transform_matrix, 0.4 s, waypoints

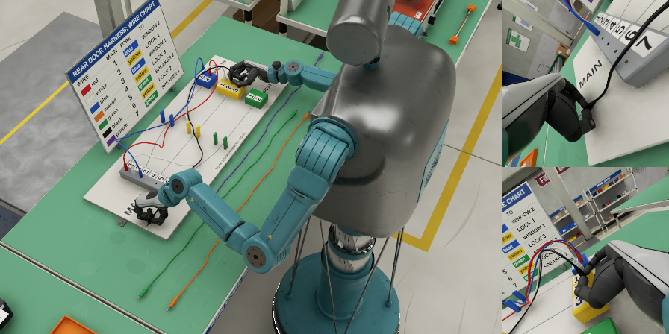R 570 -235 52, 53 80 -30, 84 -55 1, 1, tips 19 35 107, 18 56 108, 7 45 63. L 492 348 11, 0 25 -97, -98 -18 -5, 0, tips 17 -36 106, 19 -55 108, 6 -45 63. Base. Camera -252 1070 1443, 32 -56 -77, -87 -49 -1
right matrix: 0.154 0.837 0.526 0.570 0.252 -0.548 0.798 -0.235 0.955 0.010 -0.295 0.052; gripper: 0.001; thumb: 0.019 0.035 0.107; index: 0.018 0.056 0.108; middle: 0.007 0.045 0.063
left matrix: 0.190 -0.982 0.003 0.492 -0.950 -0.183 0.255 0.348 -0.249 -0.051 -0.967 0.011; gripper: 0.000; thumb: 0.017 -0.036 0.106; index: 0.019 -0.055 0.108; middle: 0.006 -0.045 0.063
base: 0.000 0.000 0.000

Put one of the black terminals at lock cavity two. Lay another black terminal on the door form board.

right matrix: 0.182 0.837 0.516 0.572 0.287 -0.547 0.786 -0.234 0.941 0.005 -0.340 0.069; gripper: 0.007; thumb: 0.018 0.032 0.106; index: 0.018 0.061 0.107; middle: 0.007 0.045 0.064
left thumb: 0.019 -0.043 0.103; index: 0.020 -0.049 0.105
